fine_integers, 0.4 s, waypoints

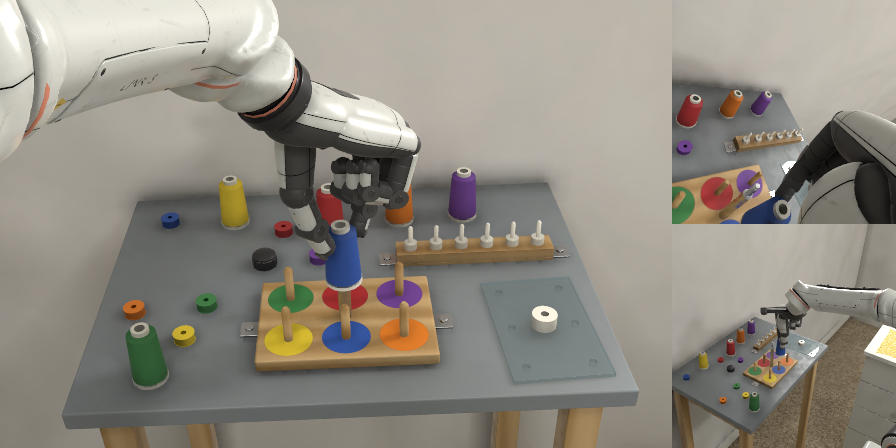R 601 -167 160, 1 -1 -100, 70 -71 2, 12, tips 22 42 176, 22 88 178, 9 63 89, -14 60 80, -31 60 72. Camera -87 -207 627, 83 6 -55, 4 -100 -5
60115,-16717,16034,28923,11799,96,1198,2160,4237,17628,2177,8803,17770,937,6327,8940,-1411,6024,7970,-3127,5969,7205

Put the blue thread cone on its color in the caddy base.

60150,-16669,13353,28893,11782,114,0,2319,5706,17238,2362,7422,17367,928,6276,9002,-1430,6054,7951,-3075,5967,7190
